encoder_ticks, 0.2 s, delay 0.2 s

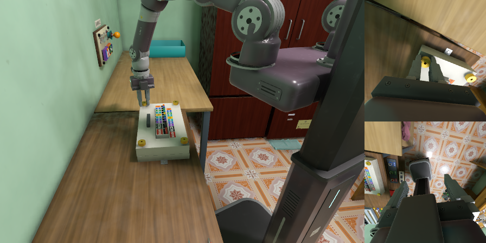R joints -8 15 -4 121 0 47 8, 388 -144 370, 0 0 -100, 0 -100 0, 94. L joints 25 63 12 79 0 27 148, 473 377 74, -1 -1 -100, -13 -99 1, 23. Torso joints 827. Base. Camera -372 630 502, 75 -40 -52, -46 -89 2
1960,2217,2008,3428,2048,2587,2136,94,2327,2770,2185,2941,2053,2351,3727,23,827,0,0,2048

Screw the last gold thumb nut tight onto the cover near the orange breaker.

1960,2217,2008,3428,2048,2587,2136,94,2328,2769,2190,2933,2049,2359,3241,0,827,0,0,2048
